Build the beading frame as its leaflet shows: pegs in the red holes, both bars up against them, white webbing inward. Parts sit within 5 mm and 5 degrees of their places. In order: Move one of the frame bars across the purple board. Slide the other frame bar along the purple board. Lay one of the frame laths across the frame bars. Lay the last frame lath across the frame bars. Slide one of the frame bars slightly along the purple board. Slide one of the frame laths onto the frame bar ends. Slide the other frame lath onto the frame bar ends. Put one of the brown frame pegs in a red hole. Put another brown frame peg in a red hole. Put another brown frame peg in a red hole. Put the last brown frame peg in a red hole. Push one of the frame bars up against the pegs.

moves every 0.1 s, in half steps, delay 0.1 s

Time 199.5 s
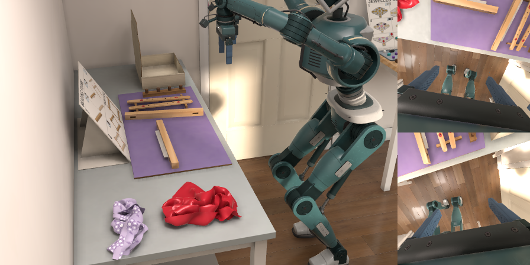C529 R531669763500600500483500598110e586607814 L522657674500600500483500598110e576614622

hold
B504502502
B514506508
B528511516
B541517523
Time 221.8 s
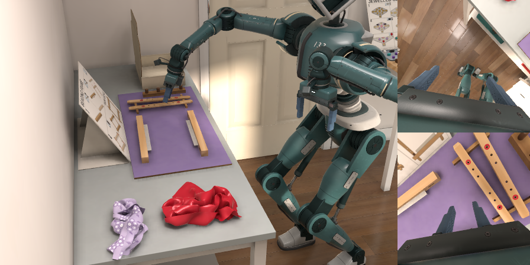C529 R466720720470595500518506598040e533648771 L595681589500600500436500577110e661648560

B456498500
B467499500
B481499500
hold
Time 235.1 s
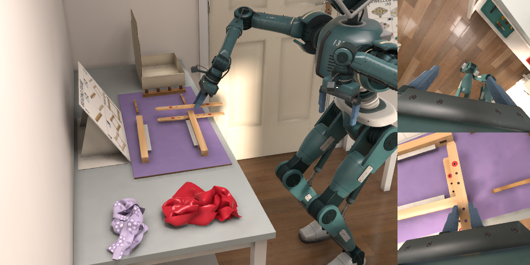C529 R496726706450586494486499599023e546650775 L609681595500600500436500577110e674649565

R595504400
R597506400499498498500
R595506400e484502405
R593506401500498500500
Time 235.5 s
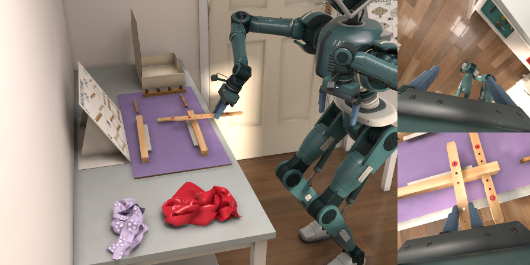C529 R516727685450587493485499599023e542651758 L609681595500600500436500577110e674649565

R593502401
R595504400500498500500
R595504400
R591506401
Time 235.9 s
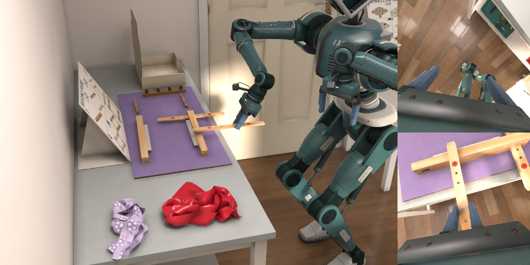C529 R534728666450586493484499599023e542653740 L609681595500600500436500577110e674649565

R578512412498498501500
R558520428
R524530455
R496536480
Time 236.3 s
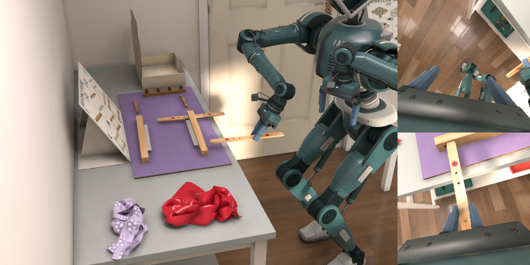C529 R549731648450586492484499599023e547657718 L609681595500600500436500577110e674649565

R486526496
R493510498
R498502499
hold
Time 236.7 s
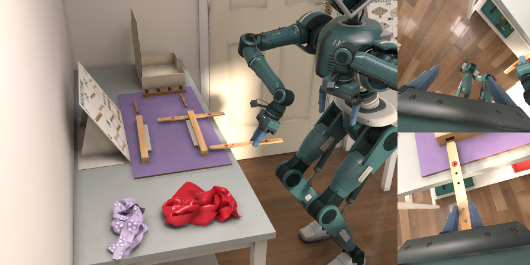C529 R547735647450586492484500599023e548661716 L609681595500600500436500577110e674649565

hold
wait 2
R494500500
R485500500
R480500498
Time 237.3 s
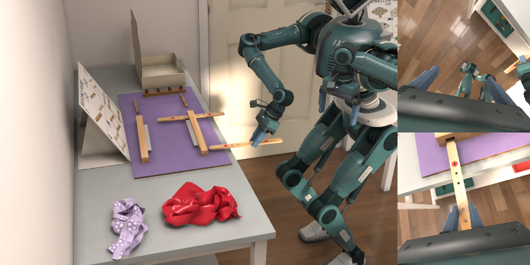C529 R546735647450586492484500599023e548661716 L609681595500600500436500577110e674649565

R478500496
R475500495
R471500494
R460500493
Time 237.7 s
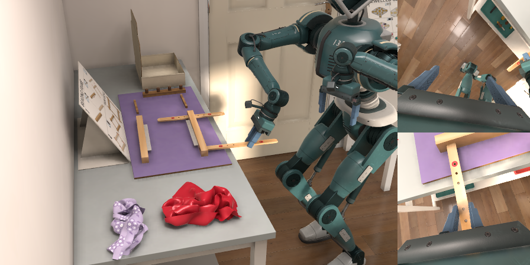C529 R540735646450586492484500599023e548660717 L609681595500600500436500577110e674649565

R448500493
R438502488
R429502486
R427502487
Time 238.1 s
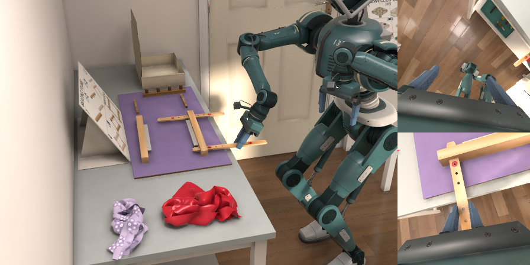C529 R527735644450586492484499599023e548661718 L609681595500600500436500577110e674649565

R425500487
R429500486
R436500488
R445500490
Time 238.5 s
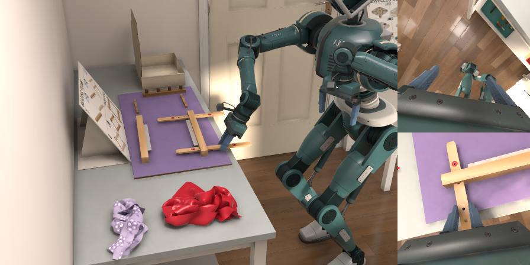C529 R512735641450586492484499599023e549663716 L609681595500600500436500577110e674649565

R456500492
R471500494
R482500497
R491500498
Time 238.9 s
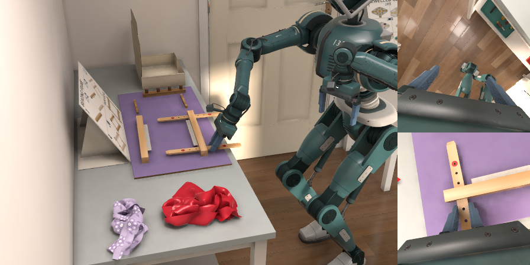C529 R505735640450586492484500599023e550665714 L609681595500600500436500577110e674649565

hold
hold
hold
R500500500500500500510
hold
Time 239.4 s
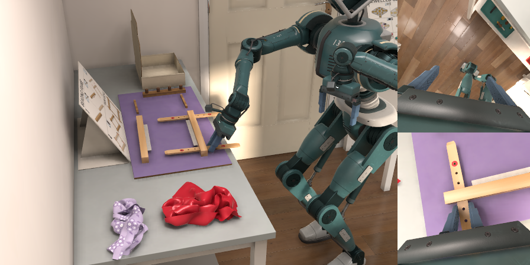C529 R505735640450586492484500599027e550665713 L609681595500600500436500577110e674649565

hold
hold
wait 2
R501484502
R502466508
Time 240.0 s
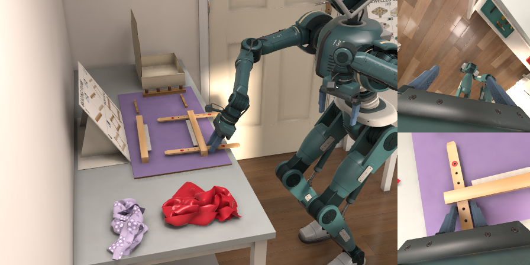C529 R505735640450586492484500599033e550665713 L609681595500600500436500577110e674649565

R510450526
R519444551501500498504
R531450576502500491500
R538462591502500487505
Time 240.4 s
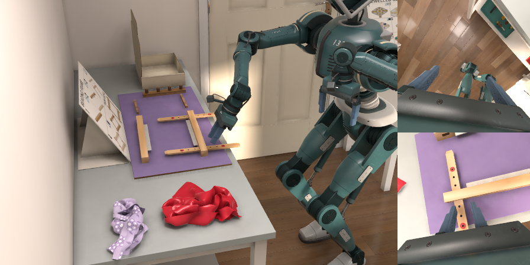C529 R508725647451587492483500599033e545655726 L609681595500600500436500577110e674649565

R535474581503500489500
R526484557503502491500
R515494529
R505498511
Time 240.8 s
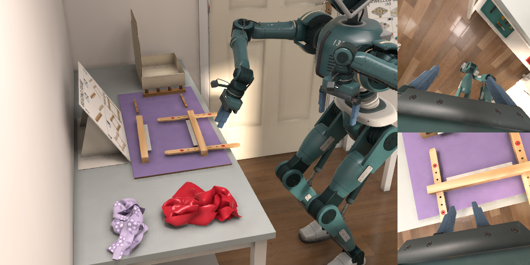C529 R514720661457590493484500599038e542651737 L609681595500600500436500577110e674649565

hold
hold
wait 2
B504501500
B514505500
